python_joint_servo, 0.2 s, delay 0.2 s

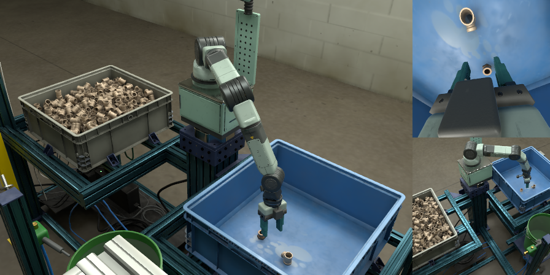R joints -54 87 21 74 -62 22 44, 214 480 784, 6 13 -99, 92 -38 0, 56. Camera 1166 1004 1885, -62 -56 -55, -67 74 1
arm.servo_j([-0.940, 1.518, 0.367, 1.291, -1.076, 0.382, 0.775])
arm.gripper.move(0.056)

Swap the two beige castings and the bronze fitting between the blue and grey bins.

arm.servo_j([-1.243, 1.522, -0.087, 1.263, -1.115, -0.101, 1.110])
